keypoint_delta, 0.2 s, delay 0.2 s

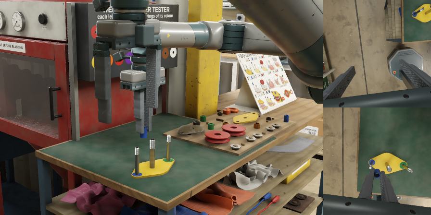R -45 333 1068, 1 100 0, 67 -1 74, 18. L -57 192 738, 0 100 0, 58 0 81, 128. Base. Camera 474, 0 25 97, 100 -2 0

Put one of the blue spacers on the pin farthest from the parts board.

R485508484503499505493499493 L501500501499500499499500499 B500500500
